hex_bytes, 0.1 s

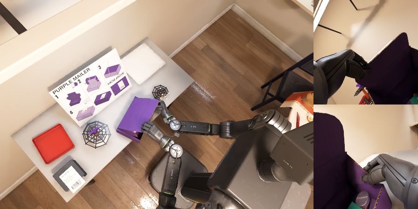R 132 1081 405, -89 33 31, 27 -16 95, 0, tips 13 32 105, 18 43 105, 5 41 103, -10 39 101, -22 42 91. L 87 962 239, -63 62 46, 46 78 -42, 0, tips 13 -36 104, 17 -47 105, 3 -45 105, -10 -42 102, -23 -44 92. Base. Camera 1194, 14 93 34, 99 -15 0

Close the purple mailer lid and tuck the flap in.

7FD80B7FC7F47FD805FEB8008008008008008008008008008008008008008008007FE7F0811800817812FFF80080080080680E800800800800800800800800800800800800800
